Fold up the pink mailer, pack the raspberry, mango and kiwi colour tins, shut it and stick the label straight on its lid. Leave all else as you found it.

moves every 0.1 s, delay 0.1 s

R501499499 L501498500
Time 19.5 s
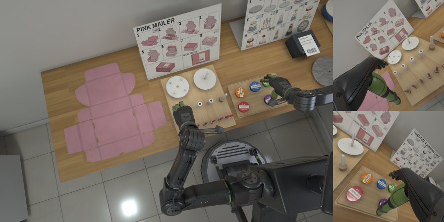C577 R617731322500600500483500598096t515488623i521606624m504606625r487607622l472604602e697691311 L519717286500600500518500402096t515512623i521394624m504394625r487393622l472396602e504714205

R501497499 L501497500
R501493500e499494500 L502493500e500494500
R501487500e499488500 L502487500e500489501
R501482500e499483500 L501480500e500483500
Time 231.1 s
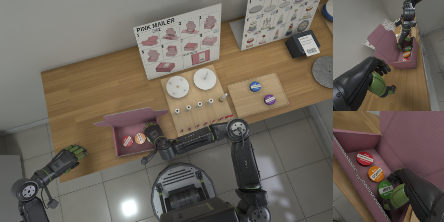C577 R480761273500600500442500582068t515505625i521589625m504589626r488589622l473588609e570708272 L406724244518597518434525430044t515483625i521423625m504423625r488423622l472421609e395714154

R511499505500499500500 L512499503500499500500 B497514497
R512499506 L513498504 B497515497
R512499505 L513498503 B497515496
R512499506 L513499504501499500500 B497515496
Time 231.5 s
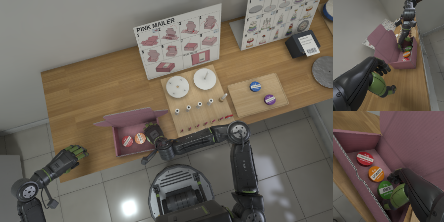C577 R480761273500600500442500582068t515505625i521589625m504589626r488589622l473588609e570708269 L406724244518597518434525430044t515483625i521423625m504423625r488423622l472421609e390714153

R513499506500499500500 L514499504 B496516496
R513499506e513497500 L514499504 B496516496
R513499506500499500500 L514498504500499500500 B496516496
R513499506 L514498504 B497516497
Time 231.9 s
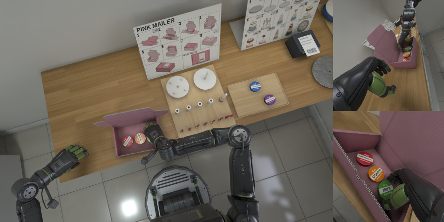C577 R481761273500600500442500582068t515505625i521589625m504589626r488589622l473588609e571707265 L406724244518597519434526430044t515483625i521423625m504423625r488423622l472421609e383715153

R513499506 L514499504 B497516496
R513499507500499500500 L514499504 B496517496
R513499507 L514499504500499500500 B496517496
R513499505l500501500 L514498503 B496517496
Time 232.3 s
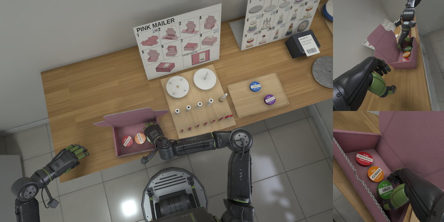C577 R481761273500600500443500582068t515505625i521589625m504589626r488589622l473588609e572708262 L406724244518597519433526430044t515483625i521423625m504423625r488423622l472421609e378715153

R513499506500499500500 L514498504 B497516496
R513499507 L514498504500499500500 B497515497
R512499506l500501500 L514499504 B497515497
R513499505 L514499504 B496515496
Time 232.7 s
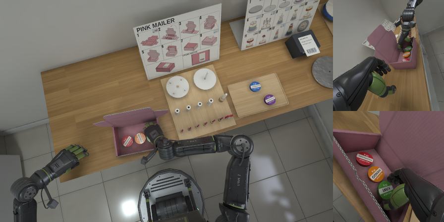C577 R481761273501600500442501582068t515505625i521589625m504589626r488589622l473589609e572708257 L406724244518597518434526430044t515483625i521423625m504423625r488423622l472421609e371716154

R512499505501499500500 L512499503 B496515496
R511499505 L512498502501499500500 B497514497
R511499505e510496497 L512498503 B497514497
R510499505 L511499504e500500504 B497513497
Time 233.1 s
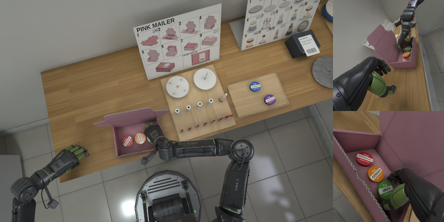C577 R481761273501600501443500582068t515505625i521589625m504589626r488589622l473590609e572709252 L407724244518597519434526430044t515483625i521423625m504423625r488423622l472421609e366717155

R510498504500499500500 L510499503 B497512497
R509498504 L510498502500499500500 B498511497
R509500504 L510499502 B498511497
R508499504 L509499502 B498510498
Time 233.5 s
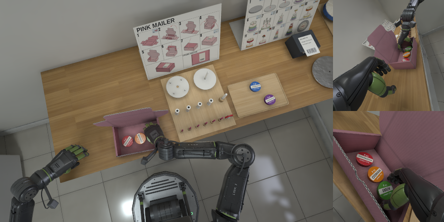C577 R481761273501600500443500582068t515505625i521589625m504589626r488589622l473590609e572707247 L407724244518597519434526430044t515483625i521423625m504423625r488423622l472421609e360717157

R507499503 L508499502 B498509498
R506499502 L507499501 B498507499
R507499502500499500500 L507499501 B498506499
R506499502 L506498501 B499506499
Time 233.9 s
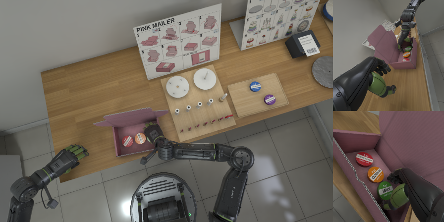C577 R480761273501600500443500582068t515505625i521589625m504589626r488589622l473590609e571707244 L406724244518597519434526430044t515483625i521423625m504423625r488423622l472421609e357718157

R505499501 L505498500 B499505498
R503499501 L503499500500499500500 B499504499
L503499500
B500501500
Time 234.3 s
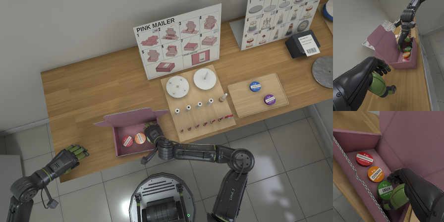C577 R481761273501600500443500582068t515505625i521589625m504589626r488589622l473590609e571707243 L406724244518597519434526430044t515483625i521423625m504423625r488423622l472421609e356718158

R502499500
hold
R501499499 L501499499
hold
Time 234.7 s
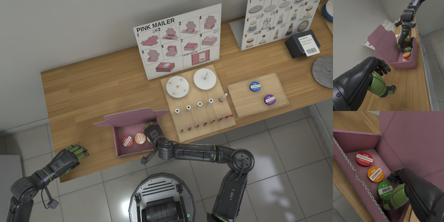C577 R481761273501600500443500582068t515505625i521589625m504589626r488589622l473590609e571707243 L406724244518597519434526430044t515483625i521423625m504423625r488423622l472421609e355718158

hold
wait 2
Re501515501
Re499530500
Re500532499
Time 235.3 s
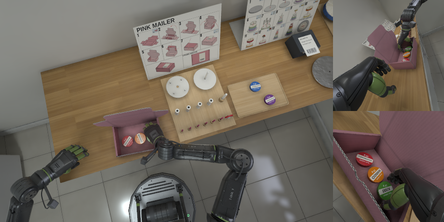C577 R481761273501600500443500582068t515505625i521589625m504589626r488589622l473590609e571714243 L406724244518597519434526430044t515483625i521423625m504423625r488423622l472421609e355718158

R502499500e499530498
Re495530498
Re494530497
R501499500e493530496
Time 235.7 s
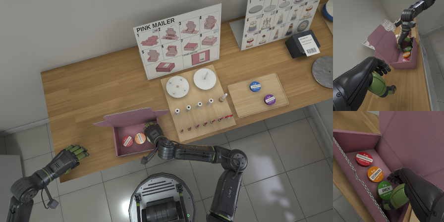C577 R481761273501600500442501582068t515505625i521589625m504589626r488589622l473590609e570724242 L406724244518597519434526430044t515483625i521423625m504423625r488423622l472421609e355718158

Re492531495
Re492525496
hold
R501499499
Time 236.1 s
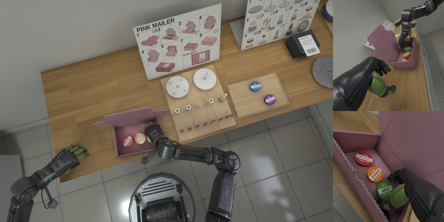C577 R481761273501600500442500582068t515505625i521589625m504589626r488589622l473590609e567737240 L406724244518597519434526430044t515483625i521423625m504423625r488423622l472421609e355718158

hold
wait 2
Le502509505
Le503516507
Le504516509
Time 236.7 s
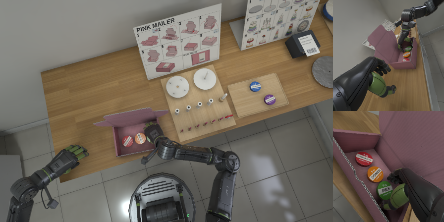C577 R481761273501600500442500582068t515505625i521589625m504589626r488589622l473590609e567736240 L406724244518597519434526430044t515483625i521423625m504423625r488423622l472421609e356721160

Le505516511
Le505516510
hold
hold
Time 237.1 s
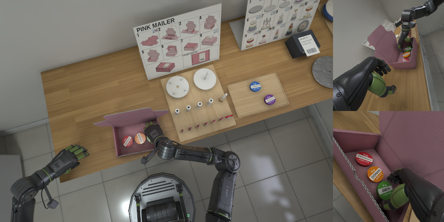C577 R481761273501600500442501582068t515505625i521589625m504589626r488589622l473590609e567736240 L406724244518597519434526430044t515483625i521423625m504423625r488423622l472421609e358727163

L502498499
hold
hold
R501503498 L501503512503503496500t500498500i500503500m500502500r500502500l500503500
R500507497500500501500 L500507525506506492500t501493499m500501500r500505500l500505500
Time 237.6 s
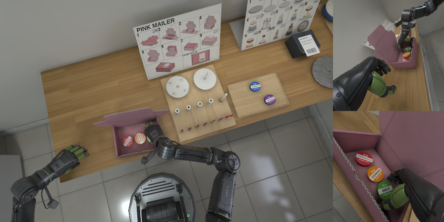C577 R481761273501600500442501582068t515505625i521589625m504589626r488589622l473590609e567736240 L406724244518597519434526430044t515483625i521423625m504423625r488423622l472421609e358727163

R500509497 L499509530507506491500t500496500i500504500m500504500
R500510496 L499508530508506491500t501492499i500504500m500502500r500505500l500505500
R501511496m501500500 L500509529508506491500t501481496i500510499m500506499
R501511496 L500509530507506491500t500497500i500504500m500505500r500505500l500505500
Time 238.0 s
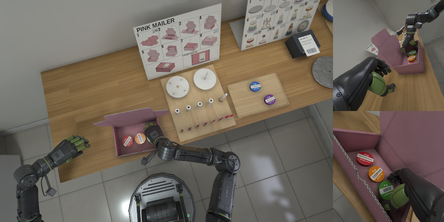C577 R480762272500600501443500582069t513505624i521589625m503589625r488589622l473590609e567737239 L406728258534590527432544441032t516475624i521429625m504427625r488429622l472427609e363736172

Rt503500500m501499500 L500509530507506491500t499502501i500503500
L500508530508506491500t499504502i500502501m500504501r500505500l500504500
L500509530507506491500m500504500
Rt504500501 L499509530507506491500t501493498i500504499m500502499r500504500l501504500
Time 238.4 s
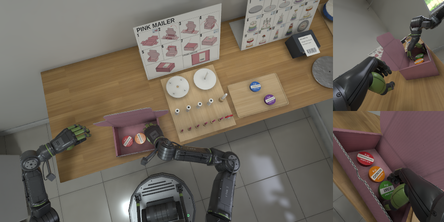C577 R480762272500600500443500582069t513505624i521589625m504589625r488589622l473590609e567737240 L406732270548582532434557452024t515472624i521434625m504432625r488434622l472431609e369741180

L499509530508506491500t500497500i500504500m500504500
Rt505500501 L500508528507506492500t501492498i500506499m500502500
L501505517504503496500t502482494i499510497m500505499l500501500
Rm501499501 L501500505t500499500i500502500m500501500
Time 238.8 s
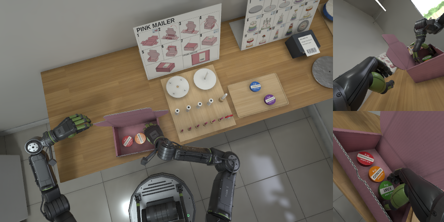C577 R480762272500600500442500582069t513505624i521589625m504589625r488589622l473590609e566737240 L406736284563570534439572466010t516464623i521440625m504437625r488437622l473435609e379743195

Lt500495499i500503499m500503499
Rt505501501 L500499499500500500500t498511504i501495502m500499501
Rt506500500 Li500495501
Rm500498500 Lt499508502m500499501
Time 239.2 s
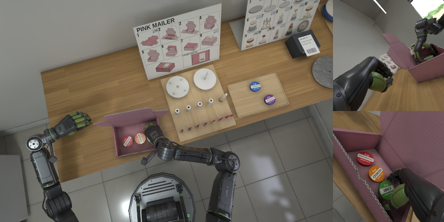C577 R480762272500600500442500582068t514506625i521589625m504589625r488589622l473590609e567737240 L406736284563569535439572466008t515463623i521441625m504439625r488437622l473436609e380743195

hold
hold
Rt506501501 L516499501500504500500
Rt507501501m500498501 L530500502500507500500
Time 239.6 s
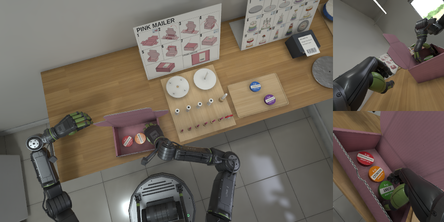C577 R480762272500600500442500582069t514505624i521589625m504589625r488589622l473590609e567737240 L409736285564569533439572468015t515468624i521438625m504438625r488437622l473436609e381743196

L531500497500507501500
L524499488500505501500
L517499478499502501500
L515498471499499501500e485514473
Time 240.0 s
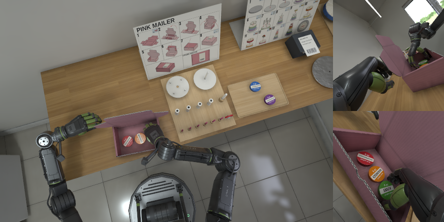C577 R480762272500600500442500581068t514505624i521589625m504589625r488589622l473590609e567737240 L420737280565571528435571472015t515468624i521438625m504438625r488437622l473436609e382746194

Rt507501501 L520498471499494502500e483515467
L527499475499489502500
Rt508502501 L530499483499486502500i501497501
Rt504503500i500498500m499499500 L530498490499483501500i501495502
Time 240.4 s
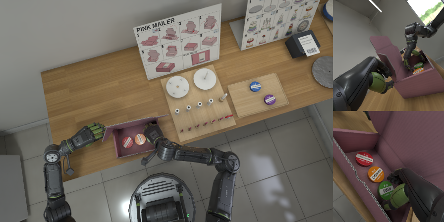C577 R480762272500600500442500581069t513504625i521589625m505588625r488589622l473590609e567737240 L429737271557573537438568460013t515468624i520442624m504438625r488437622l473436609e375752181

Rt502507500i500496500m499498500 L528498496499482501500
Rt502512500i500494500m499497500 L525499501500482501500i501496501
Rm500497500 L523499505500482500500i500499500m500496501
Rt503509500i500499500m500497500 L522499507500482500500i500501499
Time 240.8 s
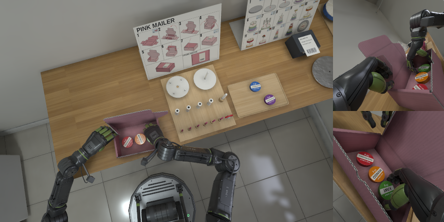C577 R480762271500600500442500581065t513506624i521584625m504588625r488589622l473590609e567737240 L437736271545575549449566446014t515468624i522437626m504441624r488437622l473436609e372752176

Rt503506500i500502500m500498500 L520499511501482500500m500495501
Rt503504500m500499500 L517499515501481500500
Rt502503500i500503500 L514499518500481500500m500496501
Rt502502500 L512499519500482500500m500497501r499500500
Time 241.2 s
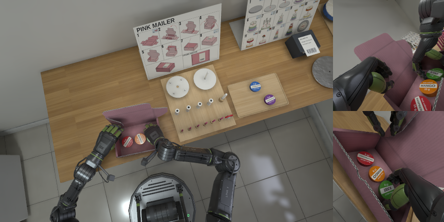C577 R480762271500600500442500582064t513506624i521584625m504588625r488589622l473590609e567737239 L445736277529574560469567433015t515468624i521438625m504438625r488438621l473436609e382759183

Rm500500501 L507499514500488501500
Rt502501501i500503500 L501499504m500499501
L494499490500501500500m500501500r500498501
Rt502501501 L489500477500504500500t500501500i500499500m499500500r500496501l500499500
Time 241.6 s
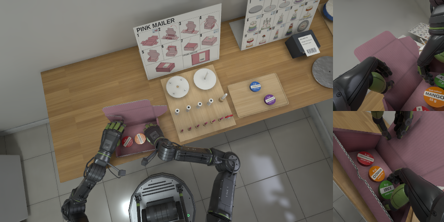C577 R480762271500600500442500582066t513506624i521587625m504587625r488589622l473590609e567737240 L445736278523574563475567430016t515468624i521438625m504436626r487438622l473436609e386762185

Ri500501500 L490497473498502501500m500499500r500498500
Rt502501500m500501500 L495492476495499502500t500504500i500497500m500497500r500497500l500497500
L502488480491496502500m500496500l500497500
L507484484489493503500t500505500i500495500m500494500r500496500l500495500
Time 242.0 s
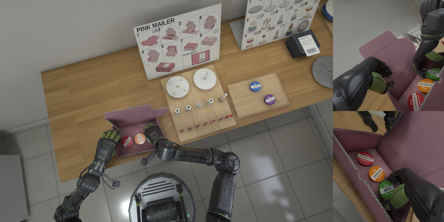C577 R480762271500600500442500582067t513506624i521587625m504587625r488589622l473590609e567737240 L443733266521579558474562426021t515471624i521436625m504435625r487435622l473433609e381758183

L510480487488492504500m500495500
L510477490488491504500t500505500i500495500m500493500r500495500l500495500
L509475494488491504500m500497500
L508471498488491503500t500505500i500495500m500497500r500494500l500495500
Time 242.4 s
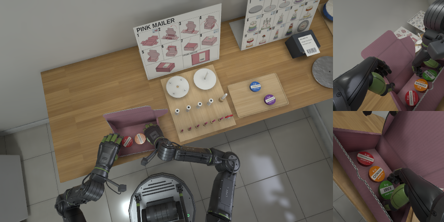C577 R480762271500600500442500582067t513506624i521587625m504587625r488589622l473590609e567737240 L447724261510589545482546413032t515476624i521430625m504427625r487430622l472427609e387747200

L508465503488491502500m500499500r500495500
L509461508488492502500t501505500i500495500m500497500r500495500l500495500e516442533
L508459510489492502500l500497500e505431522
L506458512489491502500t500505500i500496500m500496500r500496500l500496500e504429514
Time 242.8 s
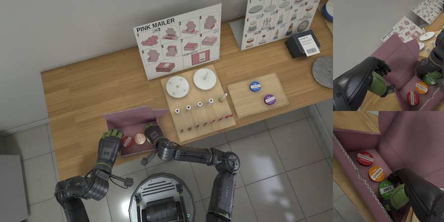C577 R480763271500600500442500582067t513506624i521587625m504587625r488589622l473590609e567737240 L450710263504595531492531405041t515481624i521425625m504425625r487424622l472422609e394731212

Re502506497 L506458513490491501500l500497500e511434509
L507459516490492500500t500504500i500496500m500496500r500496500l500496500e514439504
L505466524490492500500e518446501
L501474533490493500500t500503500i500497500m500497500r500497500l500497500e521453499
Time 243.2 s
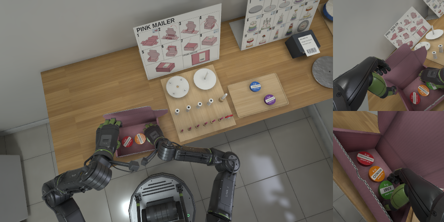C577 R480763271500600500442500582067t513506624i521587625m504587625r488589622l473590609e566737240 L453691270500599513505513401050t515486624i521420625m504420626r487419622l472418609e400695216

L499481539491494500500m500498500e524459498
L498486543492494499500e530463498
L497491532495495499500t500501500e525475498
L498496514e510490499
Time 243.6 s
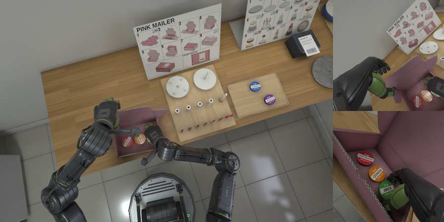C577 R480763272500600500442500582067t514506624i521587625m504587625r488589622l473590609e566738240 L452685286500600499514499401054t515488624i522419625m504419626r487418622l472416609e412679216

hold
hold
hold
hold
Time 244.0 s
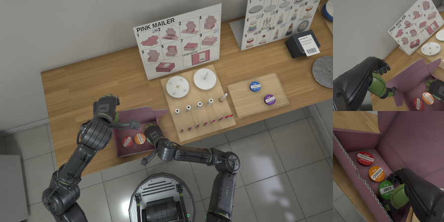C577 R480763272500600500442500582067t513506624i521587625m504587625r488589622l473590609e566737239 L452685286500600500514500401054t515488624i522419625m504419626r487418622l472416609e412679216

hold
L499500500
hold
L499500500
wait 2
L500503500t500498500i499501500m500501500r500502500l500503500
L499506500t501492499i499504500m500502499r500505500l500505500
